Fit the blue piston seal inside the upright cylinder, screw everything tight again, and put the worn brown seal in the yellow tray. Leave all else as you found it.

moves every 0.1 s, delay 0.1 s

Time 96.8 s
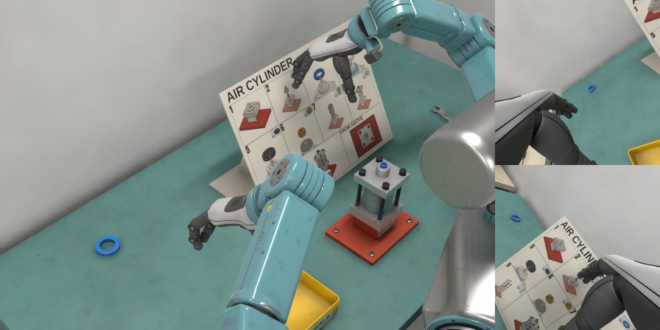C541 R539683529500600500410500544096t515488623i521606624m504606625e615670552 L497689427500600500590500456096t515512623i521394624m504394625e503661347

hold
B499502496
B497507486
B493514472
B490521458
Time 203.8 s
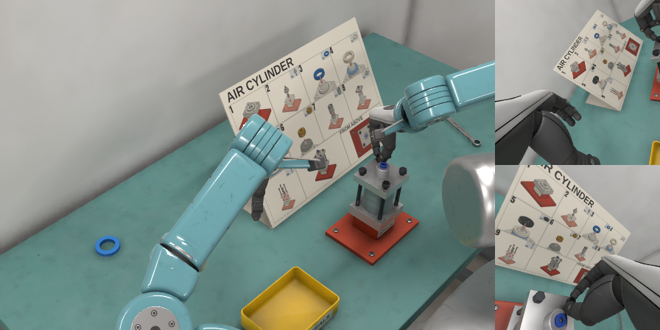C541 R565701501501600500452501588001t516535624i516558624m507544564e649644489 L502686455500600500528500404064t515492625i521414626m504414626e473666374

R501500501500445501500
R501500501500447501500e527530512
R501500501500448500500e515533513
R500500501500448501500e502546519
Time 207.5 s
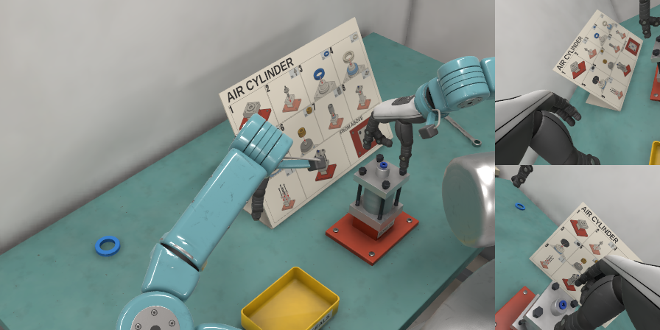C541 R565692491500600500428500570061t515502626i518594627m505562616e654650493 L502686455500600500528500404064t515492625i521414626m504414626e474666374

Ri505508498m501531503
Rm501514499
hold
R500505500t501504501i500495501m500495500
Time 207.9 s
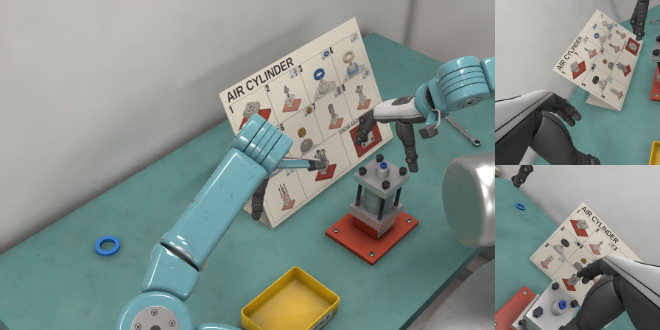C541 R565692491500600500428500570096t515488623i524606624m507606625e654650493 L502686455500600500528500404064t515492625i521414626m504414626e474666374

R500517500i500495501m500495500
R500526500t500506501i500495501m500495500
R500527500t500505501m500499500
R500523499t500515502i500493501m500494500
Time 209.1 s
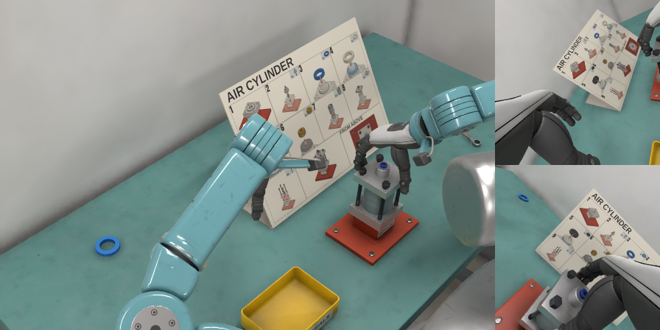C541 R565706491500600500428500570082t515498625i524596625m506594625e654656495 L502686455500600500528500404064t515492625i521414626m504414626e474666374

Ri500499500m500499500
Rt500509501i500499501m500496500
Rt501523500i499492501m500490499
Rt502533497i499484500m500484497
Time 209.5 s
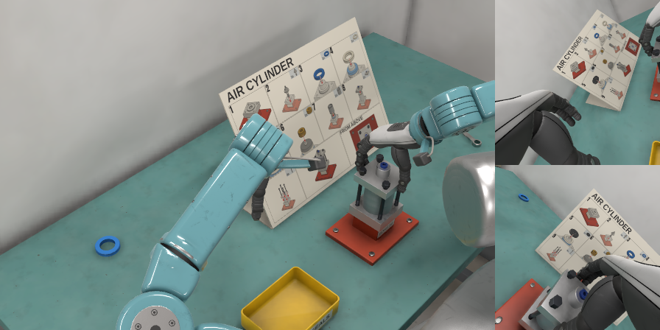C541 R565706491500600500428500570073t515503625i524591626m507590626e654656495 L502686455500600500528500404064t515492625i521414626m504414626e474666374

hold
Rt502532496i499484499m499482497
R500498500
R500495500
R500491500
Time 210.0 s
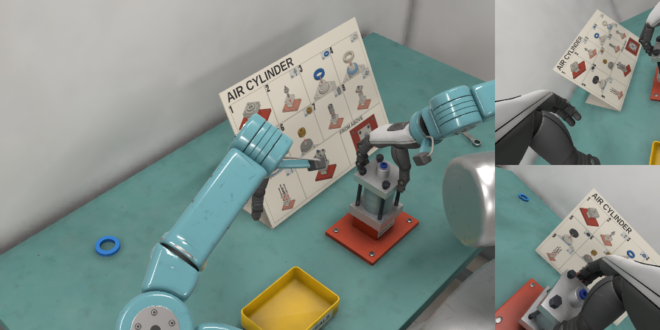C541 R565705491500600500428500570070t516504625i524589626m506589625e654656495 L502686455500600500528500404064t515492625i521414626m504414626e474666374

R500491500
R500494500
hold
hold
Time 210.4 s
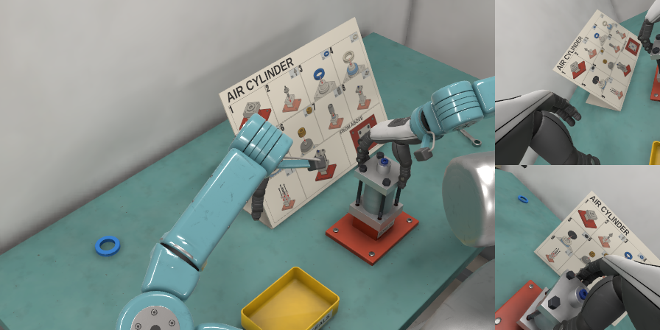C541 R565703491500600500428500570070t516504625i524589626m506589625e654655495 L502686455500600500528500404064t515492625i521414626m504414626e474666374

R500489500
R500479500
R500470499
R500466499
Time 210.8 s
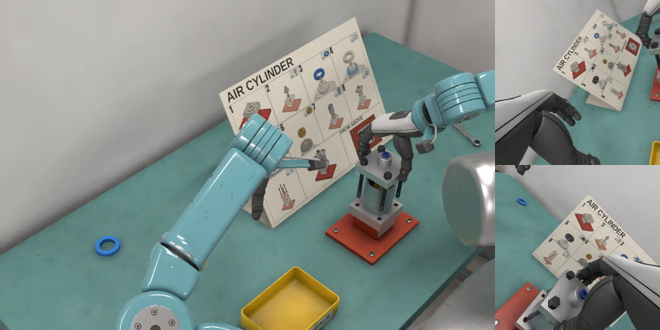C541 R565697491500600500428500570070t516504625i524589626m506589625e654653494 L502686455500600500528500404064t515492625i521414626m504414626e474666374

R500462500t500533496e500484491
R501462502e500485491
R507465513e507493495
R516472527e514500498
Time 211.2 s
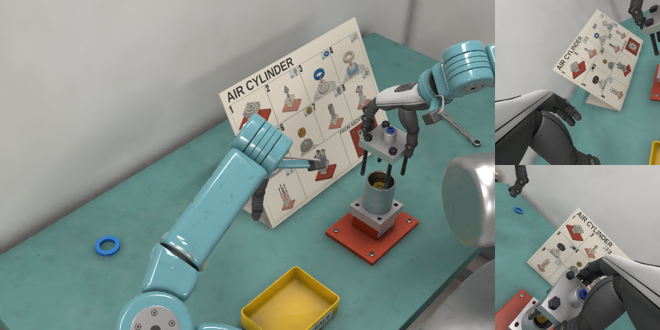C541 R566682493500600500428500569070t515504625i524589626m506589625e655648491 L502686455500600500528500404064t515492625i521414626m504414626e474666374

R524486540e522508501
R528501547e525516504
R527517547e526523506
R525528543e523525506
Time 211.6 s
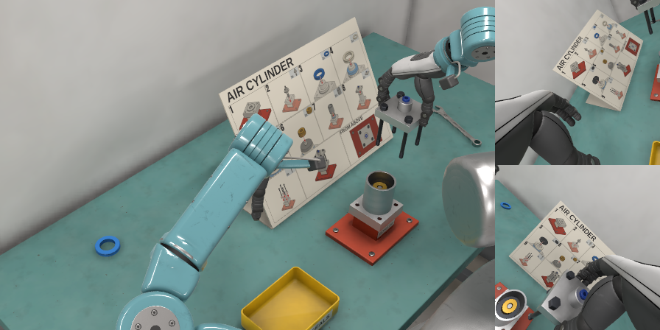C541 R577681512500600499428500570070t515504625i524589626m506589625e664654492 L502686455500600500528500404064t515492625i521414626m504414626e474666374

R522536537e522526505
R520541533e519525504
R519545530e517525503
R517546528e515524502
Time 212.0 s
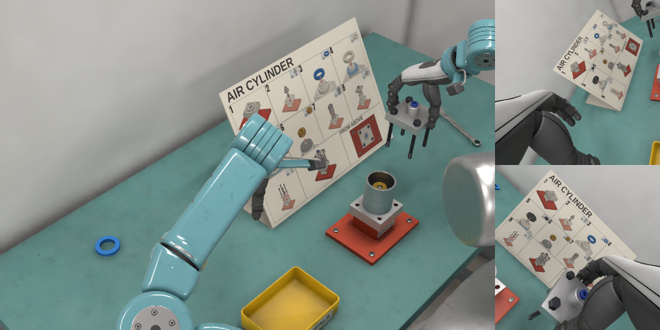C541 R584696525500600500428500570070t515504625i524589626m506589625e671662494 L502686455500600500528500404064t515492625i521414626m504414626e474666374

R513545523e512520502
R510543517
R506542508
R502542502
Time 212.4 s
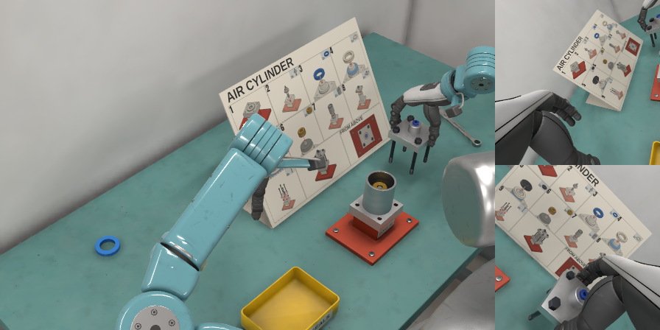C541 R589715534500600500428500570070t514504625i524589626m506589625e676671495 L502686455500600500528500404064t515492625i521414626m504414626e473666374

R500539500
R499534499
R500529499
R500524500e499506501
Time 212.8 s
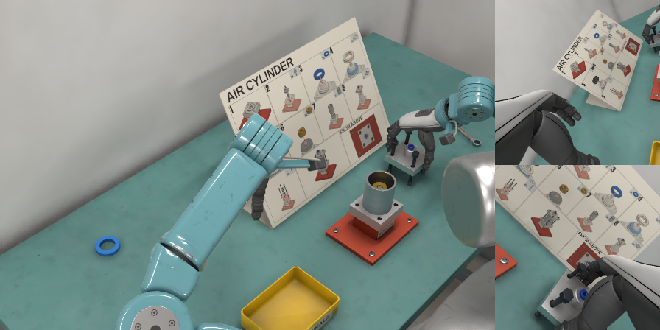C541 R589732534500600500428500570070t514504625i524589626m506589625e677678496 L502686455500600500528500404064t515492625i521414626m504414626e473666374

R500517500t502532496e498503501
R500512500t502525498i499488500m500487498e498502501
R500507500t500508500i500496500m500496500
R500502500t500499500i500501500m500501500
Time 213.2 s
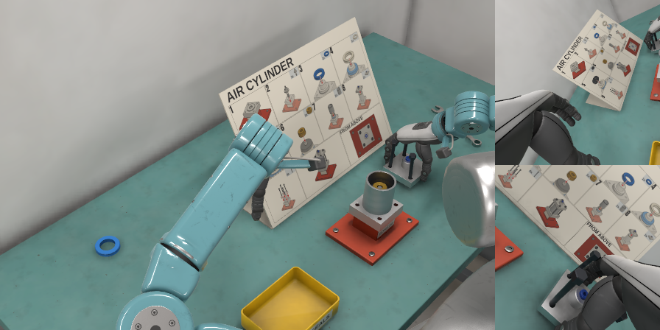C541 R589739534500600500428500570071t515503625i524589626m506589625e676680496 L502686455500600500528500404064t515492625i521414626m504414626e474666374

Ri500502500m500502500
Rt500499500i500502500m500502500
Rt500499500i500502500m500502500
Rt500495500i500506500m500506500
Rt501491500i500508500m500509500
Rt501494500m500507500
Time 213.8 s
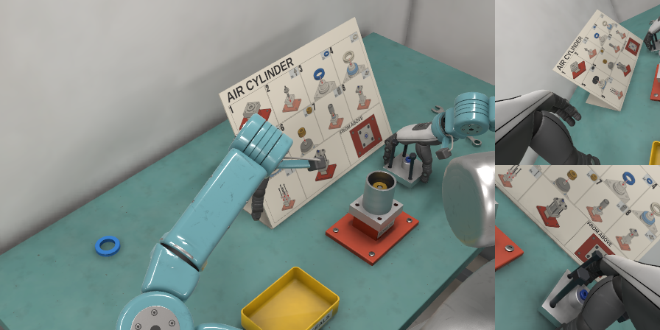C541 R589739534500600500428500570082t514498625i524596626m506595625e676680496 L502686455500600500528500404064t515492625i521414626m504414626e474666374

hold
hold
hold
R500487500t500499500
R500472500
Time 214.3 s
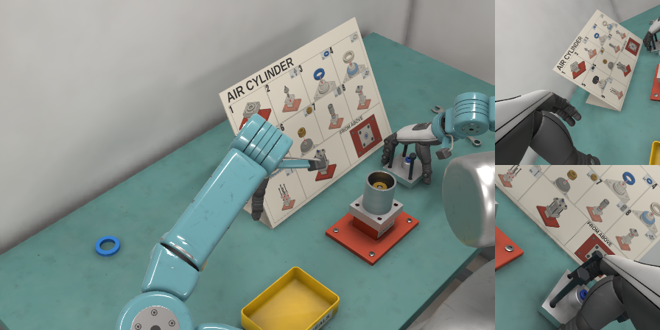C541 R589739534500600500428500570091t515494625i524600625m506600625e676680496 L502686455500600500528500404064t515492625i521414626m504414626e474666374

R500459500
R500454500
R500452500
R498453498t500501500i500497500m500497500e496480498
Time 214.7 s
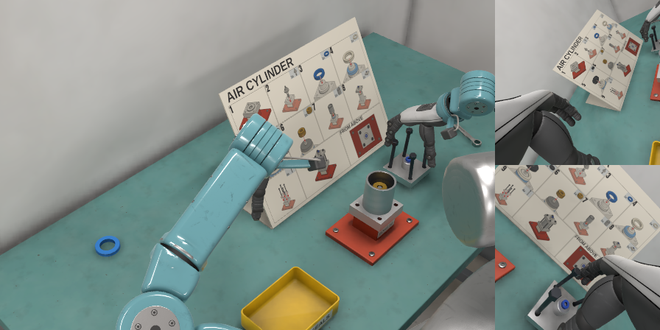C541 R589721534500600500428500570093t515493625i524600625m506600625e677674495 L502686455500600500528500404064t515492625i521414626m504414626e474666374

R492459487500498500500t500507500i500492500m500492500
R485467474500497500500t500510500i500496500m500495500
R478478462500495500500t500505500i500496500m500495500
R473484454500494500500t500502500i500497500m500496500
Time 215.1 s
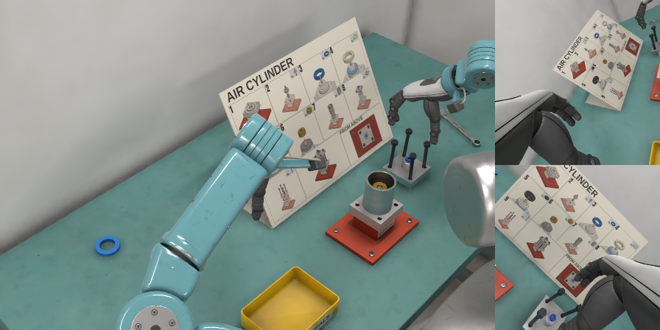C541 R585705527500600500426500567078t515501625i524594626m506594625e673667495 L502686455500600500528500404064t515492625i521414626m504414626e474666374

R471488451500494500500i500499500m500499500e481485502
R471490451500495500500t500506500i500498500m500497500e478482501
R472493453500495500500t500502500m500499500e475483501
R474495456500495500500t500503500i500497500m500497500e475486501
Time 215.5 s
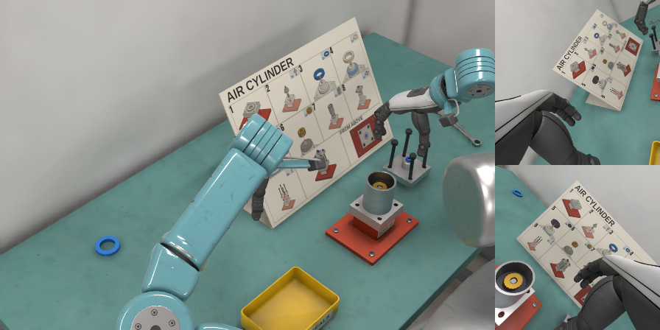C541 R574701506500600501421500561073t515504625i524591626m506591625e665660495 L502686455500600500528500404064t515492625i521414626m504414626e474666374

R478503462499495500500t500499500i500499500m500499500e478490501
R483513471499496500500t500504500i500498500m500497500
R491521485t500499500i500501500m500501500
R497524495
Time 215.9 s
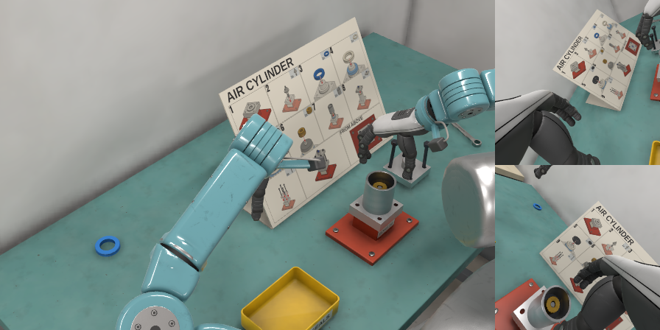C541 R565703492500600500417500556068t515506625i523589626m506589625e657658496 L502686455500600500528500404064t515492625i521414626m504414626e474666374

R500522500
R500516500
R500509500
hold
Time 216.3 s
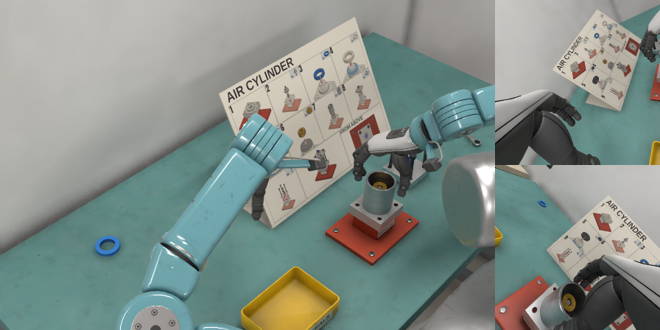C541 R565711491500600500417500556072t515504625i524590626m506590625e657661497 L502686455500600500528500404064t515492625i521414626m504414626e474666374

hold
Ri500498500m500497500
Rt500506500i500492500m500492500
Rt500509500i500489500m500488500
Rt500509500i500489500m500488500
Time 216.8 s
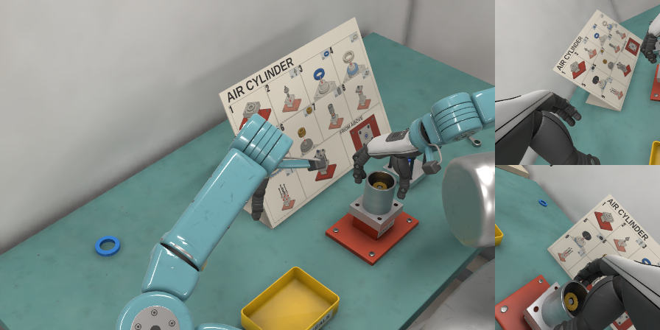C541 R565712491500600500417500556064t515507625i524585626m506585625e657662497 L502686455500600500528500404064t515492625i521414626m504414626e474666374

Rt500508500i500495500m500495500
Rt500498500i500500499m501500500
Rt500504499i500498499m500498499
Rt501510499i500494500m500494499
Rt501515498i499492500m500492498
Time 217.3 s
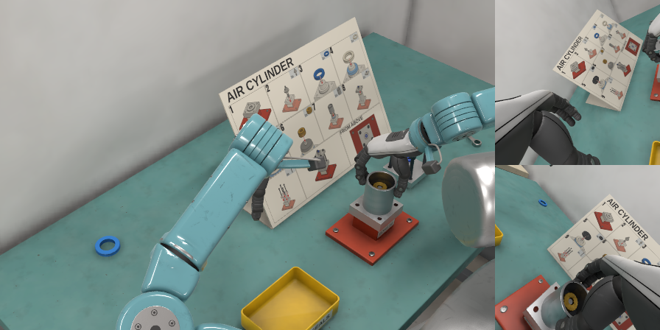C541 R565712491500600500417500556052t515512625i524579625m506578625e657662497 L502686455500600500528500404064t515492625i521414626m504414626e474666374

hold
Rt501516498i499490499m500490498
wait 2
R500488500
R500475500
R500462500e500483493
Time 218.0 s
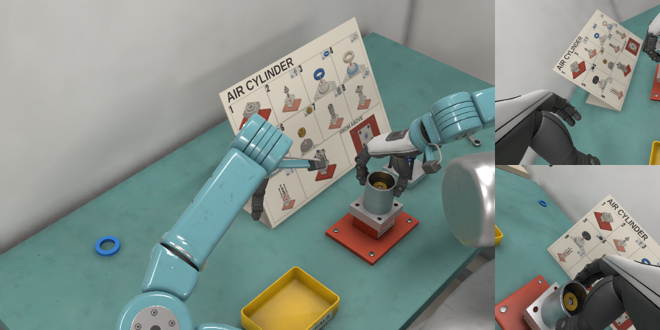C541 R565710491500600500417500556051t516512624i524579626m506577625e657661497 L502686455500600500528500404064t515492625i521414626m504414626e473666374

R498457498e499478491
R488460488
R477472477
R468497470
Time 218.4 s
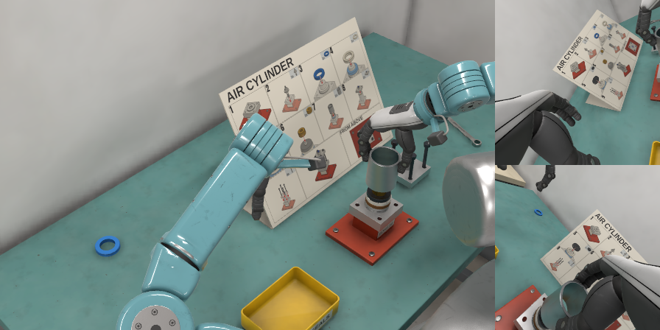C541 R562693488500600500417500556051t516512624i524578626m506577625e651651493 L502686455500600500528500404064t515492625i521414626m504414626e474666374

R465520467
R469539470e458504499
R474547474e463509500
R479548480e468513501
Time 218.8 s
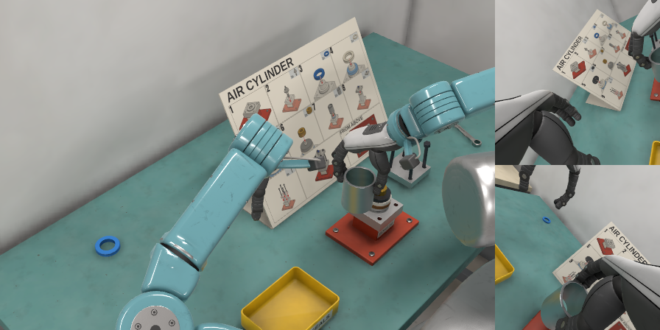C541 R549702475501600500417500556051t516512624i524578626m506577625e634652492 L502686455500600500528500404064t515492625i521414626m504414626e474666374

R484546484e473516502
R489540488e479515502
R493535492
R496527496
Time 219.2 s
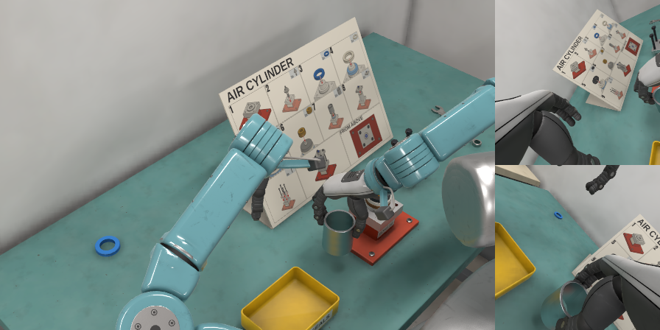C541 R543719469500600500417500556051t516512624i524578626m506577625e626657493 L502686455500600500528500404064t515492625i521414626m504414626e474666374

R499520499
R500513500
R500509500t500513499i499494499m500494499
R500505500t500504500i500498500m500498500
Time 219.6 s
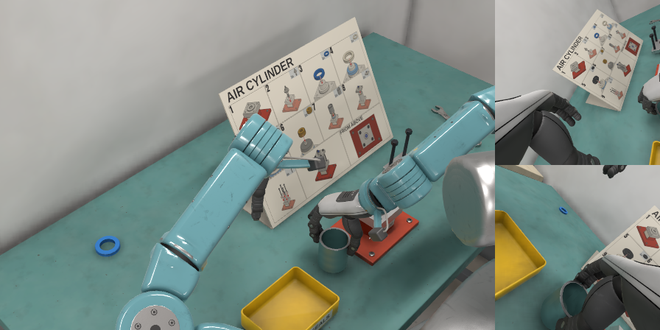C541 R542729468500600500417500556051t516512624i524578626m506577625e622662494 L502686455500600500528500404064t515492625i521414626m504414626e474666374

R500502500t500499500i500501500m500501500
Rt500499500i500501500m500501500
R500500500t500499500i500502500m500502500
Rt500498500i500502500m500502500
Rt500495500i500507500m500507500
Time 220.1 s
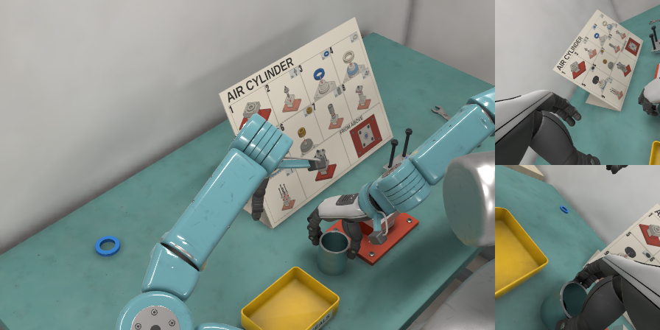C541 R542730468500600500417500556056t515509625i524581626m507579626e622663494 L502686455500600500528500404064t515492625i521414626m504414626e474666374

Rt500490500i500511500m500513500
Rt500493500i500510500
Rt500497500
hold
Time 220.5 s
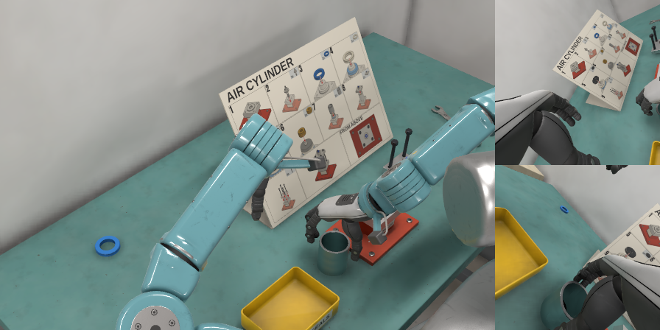C541 R542730468500600500417500556076t515501625i524591626m507591626e622663494 L502686455500600500528500404064t515492625i521414626m504414626e474666374

hold
R500492500
R500484500
R500478500
R501475500500502500500t500502500i500499500m500498500e504484494
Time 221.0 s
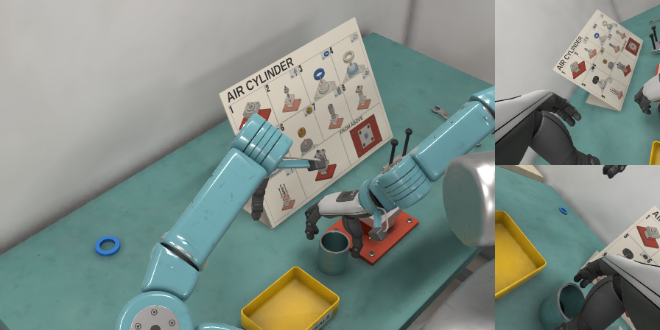C541 R542725468500600500417500556076t515501625i524592626m507592626e623660493 L502686455500600500528500404064t515492625i521414626m504414626e474666374

R504472504500515500500t500507500i500493500m500492500e500478490
R507470507500529500500t500511500i500489500m500488500e493475485
R510473510500539500500t500511500i500489500m500488500e487477482
R513477512500544500500t500510500i500489500m500488500e485479481
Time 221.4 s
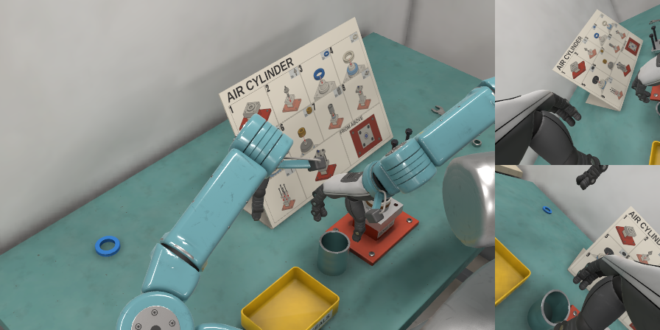C541 R544715470500600500431500572063t515507625i524586626m507585626e623653490 L502686455500600500528500404064t515492625i521414626m504414626e474666374

R515480514500546499500t500510500i500489500m500494500e483483481
R516481516500547499500t500509500i500494500m500494500e485486483
R517484517501547499500t500499499m500498499e486490485
R519487518501547499500t500503499i499496499m500494499e488492487
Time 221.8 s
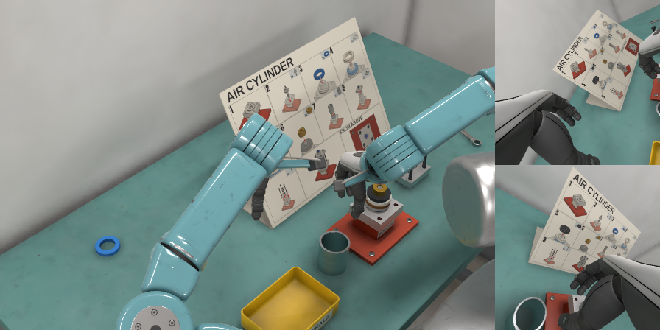C541 R550705476500600499497501600038t515521625i524573626m507573626e616645481 L502686455500600500528500404064t515492625i521414626m504414626e474666374

R520490520500547499500t500502500i500498500m500498500e490489485
R521493520500547500500t500503500i500497500m500499500e492487484
R521497520501546500500t500509499i500496499m500497499e492492488
R520502520501545499500t500501500i500499500m500499500e493502497
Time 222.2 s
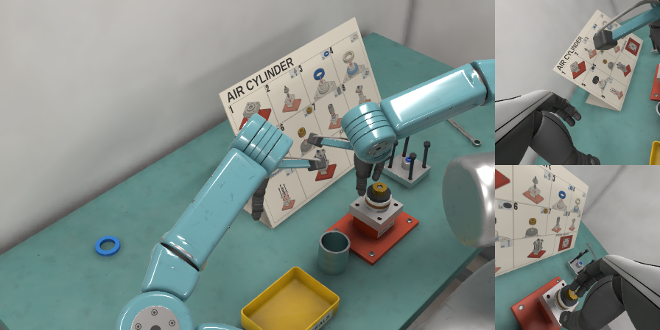C541 R558702484500600499554501584034t515522624i524570626m507570625e614641476 L502686455500600500528500404064t515492625i521414626m504414626e474666374

R516511517500540499500i500502500m500501500e491510503
R512519512500533500500e491508501
R507521507500519500500e493505500
R503518503500507500500
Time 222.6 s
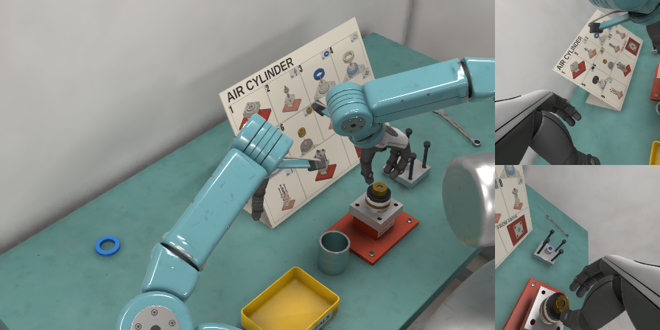C541 R564706491500600500591500541032t515523624i524570625m507570625e611643476 L502686455500600500528500404064t515492625i521414626m504414626e473666374

R501515500
R500512500t500502500i500498500m500498500
R499506500t500505500i500495500m500496500
Rm500496500
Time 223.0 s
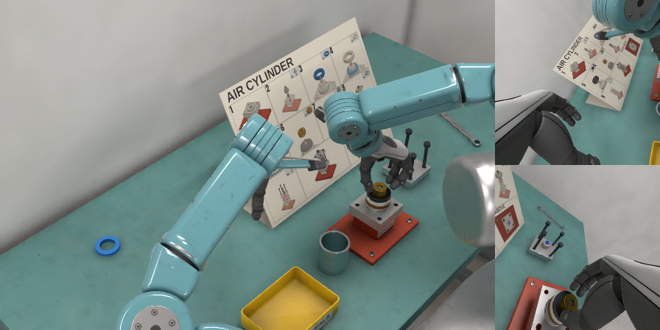C541 R565712491500600500594500535032t515523624i524570625m507570625e609645477 L502686455500600500528500404064t515492625i521414626m504414626e474666374

Rt500504500i500495500m500496500
R500500500t499500500i500499500m500501500
Rt500504499i500499500m500499500
Rt501510498i499497499m500497499
Rt501515496i499494498m499494498
hold
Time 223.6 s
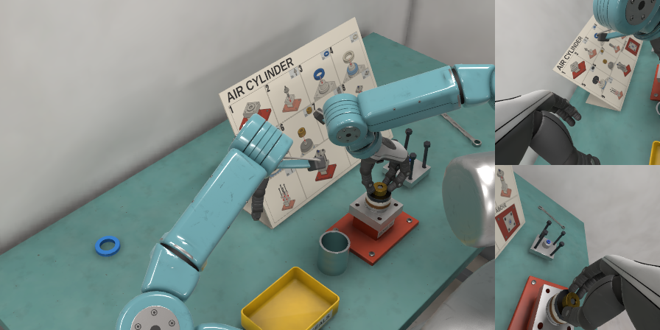C541 R565713491500600500594500535022t515529624i524565625m507566625e609645477 L502686455500600500528500404064t515492625i521414626m504414626e474666374

Rt501514496i499492498m500493498
hold
hold
Ri499493498
hold
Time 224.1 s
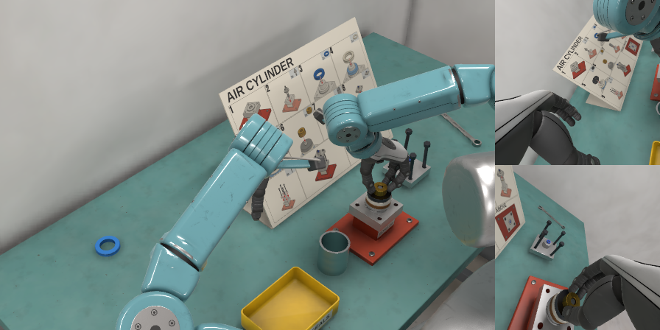C541 R565713491500600500594500535020t515529624i524564625m506565625e609645477 L502686455500600500528500404064t515492625i521414626m504414626e474666374

R500500500500487500500
R500500500500463500500
R501500500500445500500e528483503
R501500500500439500500e539490513
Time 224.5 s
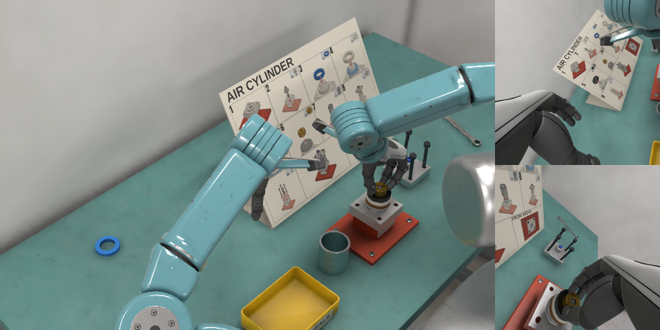C541 R565713491500600500569500572020t516529624i524563625m506565625e615641478 L502686455500600500528500404064t515492625i521414626m504414626e474666374

R501500500500438500500
R501500501500438501500
R501500500500438501500
R501500500500439500500
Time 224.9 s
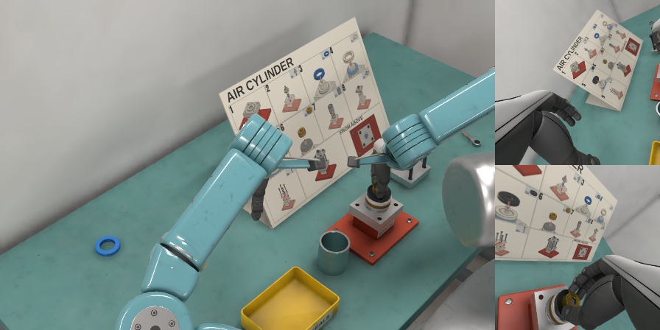C541 R565713491500600500486500599020t517529624i524564625m506564625e636642487 L502686455500600500528500404064t515492625i521414626m504414626e474666374

R501500501500440500500e557522518
R501500501499442500500
R501500501499445500500t498514496
R500501501499450501500e530527509
